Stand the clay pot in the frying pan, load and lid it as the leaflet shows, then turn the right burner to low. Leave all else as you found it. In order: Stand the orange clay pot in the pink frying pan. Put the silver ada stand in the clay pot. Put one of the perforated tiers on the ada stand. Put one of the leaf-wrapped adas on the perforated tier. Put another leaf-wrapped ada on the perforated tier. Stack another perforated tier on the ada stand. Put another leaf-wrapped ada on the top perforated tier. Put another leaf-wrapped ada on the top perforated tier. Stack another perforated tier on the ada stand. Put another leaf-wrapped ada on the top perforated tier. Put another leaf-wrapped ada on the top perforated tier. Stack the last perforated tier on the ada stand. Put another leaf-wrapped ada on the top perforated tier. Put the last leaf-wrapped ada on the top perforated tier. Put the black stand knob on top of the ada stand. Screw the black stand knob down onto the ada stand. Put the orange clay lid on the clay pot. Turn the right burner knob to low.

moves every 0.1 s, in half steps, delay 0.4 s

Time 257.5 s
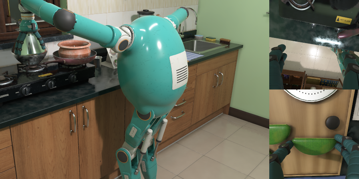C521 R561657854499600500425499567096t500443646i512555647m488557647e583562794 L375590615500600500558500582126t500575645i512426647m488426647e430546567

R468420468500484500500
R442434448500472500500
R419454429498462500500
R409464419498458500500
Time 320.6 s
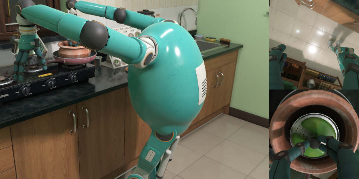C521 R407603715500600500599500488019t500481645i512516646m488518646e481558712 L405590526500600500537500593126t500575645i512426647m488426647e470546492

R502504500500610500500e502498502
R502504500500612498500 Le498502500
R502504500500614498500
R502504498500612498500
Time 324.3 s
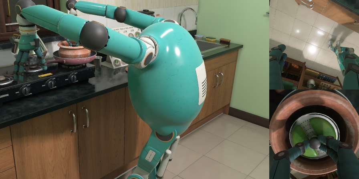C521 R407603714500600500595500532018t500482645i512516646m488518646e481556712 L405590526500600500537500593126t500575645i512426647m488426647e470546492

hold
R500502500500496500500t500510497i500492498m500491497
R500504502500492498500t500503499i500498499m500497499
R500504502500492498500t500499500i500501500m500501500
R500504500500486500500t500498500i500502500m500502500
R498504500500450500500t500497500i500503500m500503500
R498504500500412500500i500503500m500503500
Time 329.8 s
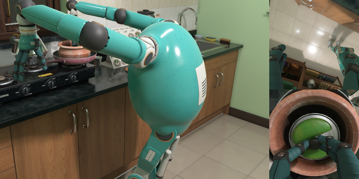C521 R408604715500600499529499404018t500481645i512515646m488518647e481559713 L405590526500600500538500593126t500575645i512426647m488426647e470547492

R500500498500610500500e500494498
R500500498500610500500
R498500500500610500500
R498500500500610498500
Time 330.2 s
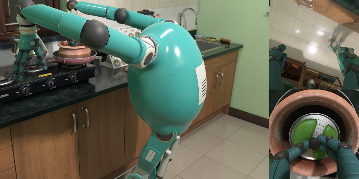C521 R408604714500600500450500413018t500481645i512515646m488518647e482558714 L405590526500600500537500593126t500575645i512426647m488426647e470545492

R498500500500610498500
R498500500500608500500
R498500500502608500500e502494502
R500500500502610500500 Le503492503
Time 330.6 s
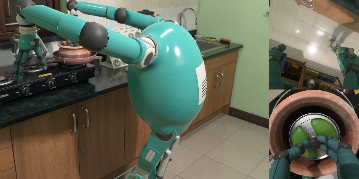C521 R408604714500600500403500477018t500481645i512515646m488518647e482558714 L405590526500600500537500593126t500575645i512426647m488426647e470547492

R500498500500610500500
R498498502500610500500
R498500502500610500500
R500500502500610500500
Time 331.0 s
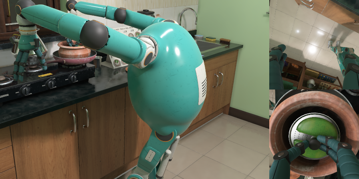C521 R407604714500600501416500555018t500481645i512515646m488518647e481558713 L405590526500600499537500593126t500575645i512426647m488426647e470545492

R500500502500608500500e499494496
R500500502500608500500 Le500502500
R500500502500610500500
R500500502500610500500
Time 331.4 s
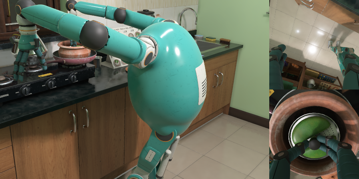C521 R407604714500600500483500599018t500481645i512515646m488517647e481558713 L405590526500600500537500593126t500575645i512426647m488426647e470546492

R500500500500610500500
R500500500500602500500
R500498500500564500500
hold
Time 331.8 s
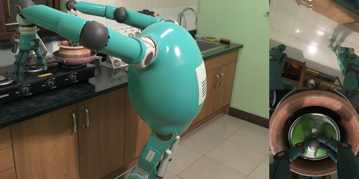C521 R407604715500600500560500580018t500481645i512515646m488518647e481557712 L405590526500600500537500593126t500575645i512426647m488426647e470546492

Rt500512495i500492497m500488496
R500500500500500500500t500510496i500494498m500490496
Rt500508497i500495498m500492497
R500500500500498500500t500503499i500498499m500497499
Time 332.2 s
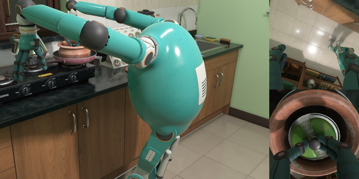C521 R407604715500600500594500533018t500481645i512515646m488518647e481558712 L405590526500600500538500593126t500575645i512426647m488426647e470546492

R498500500500494500500t500499500i500501500m500501500
R498500500500492500500t500498500i500502500m500502500
R500500500500486500500t500497500i500503500m500503500
R500500500500450500500t500497500i500503500m500503500e502494500
R500500498500412500500
R498498498500394500500t500499500i500504500m500502500
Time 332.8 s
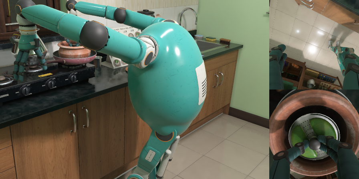C521 R407604715500600500594500534020t500480645i512516646m488519647e481558712 L405590526500600500537500593126t500575645i512426647m488426647e470546492

R500500498500390500500
R500500498500390500500
R500500498500390500500e502496502
R500500498498390500500t500499500i500501500
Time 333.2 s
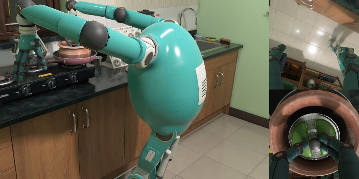C521 R407604715500600500575500566027t500477645i512519646m488522647e481557712 L405590526500600500537500593126t500575645i512426647m488426647e470546492

R502500500498390500500
R502500498500390500500
R502500498500390500500
R502500500498390500500e503496503
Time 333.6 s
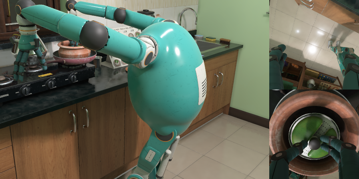C521 R407604714500600501503499600029t500477645i512522646m488523647e481557712 L405590526500600500537500593126t500575645i512426647m488426647e470546492

R502500500498390500500 Le498506498
R502498500500390502500
R502500500500390500500
R502502502500390500500
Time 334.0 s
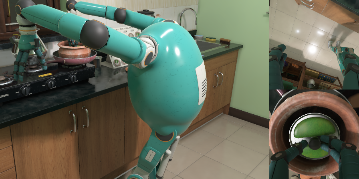C521 R408604714500600500429500571030t500476645i512523646m488523647e481558713 L405590526500600500538500593126t500575645i512426647m488426647e470545492

R500500502500390500500
R502498502500390500500
R502500502500390500500
R500500502498390500500e500496498
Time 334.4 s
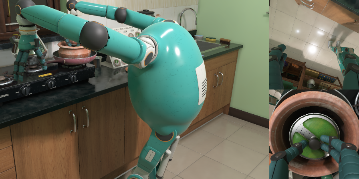C521 R408604714500600500400500496030t500476645i512523646m488523647e482558714 L405590526500600500537500593126t500575645i512426647m488426647e470546492

R500500502498390500500
R500500502500390500500
R500500502500388500500
R498500502500390500500
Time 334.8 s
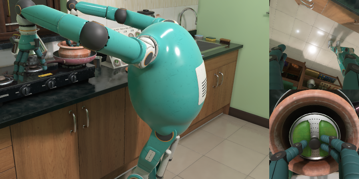C521 R408604714500600500435500424030t500476645i512523646m488523647e482559714 L405590526500600500538500593126t500575645i512426647m488426647e470546492

R498500500500390500500
R498500500500390500500e500494498
R498500500500390500500 Le500502500
R498498502500390500500
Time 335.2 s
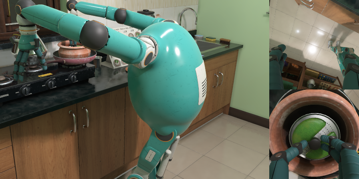C521 R408604715500600500511500401030t500476645i512523646m488523647e481559714 L405590526500600500537500593126t500575645i512426647m488426647e470546492

R498500500500396500500
R500502500500434500500
R500500500
hold
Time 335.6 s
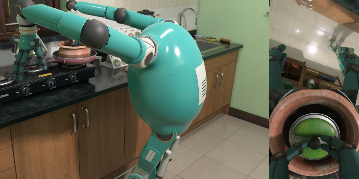C521 R408604715500600500580500440030t500476645i512523646m488523647e481558713 L405590526500600500538500593126t500575645i512426647m488426647e470545492

hold
R500500498500502500500t500504500i500496500m500495500
R500500500500506500500t500505500
R500500500500508500500i500495500m500494500
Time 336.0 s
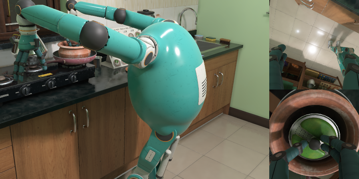C521 R407604715500600500599500486030t500476645i512523646m488523647e481558713 L405590526500600500538500593126t500575645i512426647m488426647e470546492

R500500500500508500500t500505500i500495500m500498500
R500500500500506500500t500499500i500495500m500499499
R500500500500506500500t500499500i500495500
R500500500500508500500t500504499i500498500m500495499
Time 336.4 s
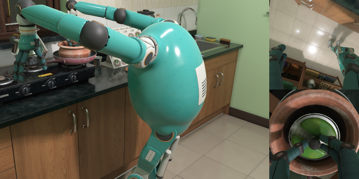C521 R407604715500600500599500483024t500479645i512520646m488520647e481558713 L405590526500600500537500593126t500575645i512426647m488426647e470546492

R500500500500514500500t500511497i500495498m500491498
R500500500500548500500
R500500500500588500500t500512496i500493497m500491497
R502500500500606500500t500512495i500492497m500489496e503496505
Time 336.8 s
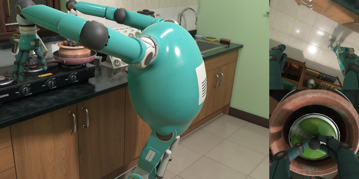C521 R408604715500600500598500478023t500478646i512516647m488520647e481558713 L405590526500600500538500593126t500575645i512426647m488426647e470546492

R502500498500608500500t500514494i500491496m500488496 Le500500500
R502500498500608500500t500515494i500490496m500487496
R500500498500610500500t500516493i500490496m500487495
R500500498502610500500
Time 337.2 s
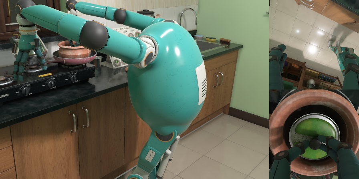C521 R408604715500600500578500438019t500481645i512516646m488519647e481559713 L405590526500600500538500593126t500575645i512426647m488426647e470546492

R500500498502610500500
R500500498500610500500e502496500
R500500498500610500500 Le500500500
R498500498500608500500
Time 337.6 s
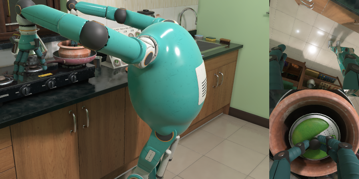C521 R408604715500600500508500400018t500481645i512516646m488518647e481558714 L405590526500600500538500593126t500575645i512426647m488426647e470546492

R498500498500608500500
R498500498500610500500
R498500500500610500500e498494498
R498500500500610500500
